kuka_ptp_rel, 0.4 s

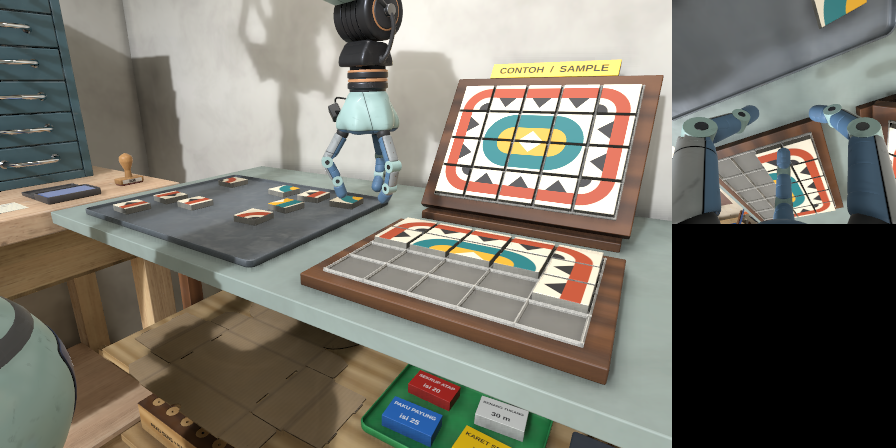R joints 17 31 95 2 47 34, 497 -153 72, 1 -1 -100, 61 -79 1, 65, tips 0 -40 146, 35 20 147, -35 20 147. Torso joints 288. Base. Camera -68 -480 229, 78 54 -31, 56 -83 -1

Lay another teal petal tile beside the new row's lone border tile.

PTP_REL {A1 -9.64, A2 1.82, A3 -4.02, A4 -1.53, A5 1.85, A6 25.25}
GRIP(65.3)
